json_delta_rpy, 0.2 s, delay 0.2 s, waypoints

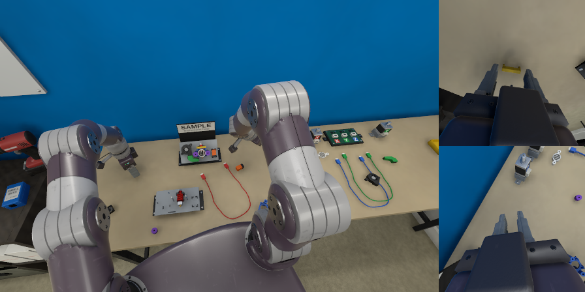R 428 -373 158, 22 -60 -77, -92 -39 3, 25. L 557 169 36, -1 0 -100, -97 -23 1, 57. Base. Camera 12 -28 770, 57 -22 -79, -37 -93 0

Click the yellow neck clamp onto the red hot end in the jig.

{"right": {"position": {"x": 0.5, "y": -0.5, "z": -0.3}, "rotation": {"roll": 0.2, "pitch": 0.0, "yaw": 0.1}}, "left": {"position": {"x": 0.2, "y": 0.1, "z": -13.0}, "rotation": {"roll": 0.0, "pitch": 0.0, "yaw": -0.3}}, "base": {"forward": 0.0, "left": 0.4, "turn_left": 0.0}}
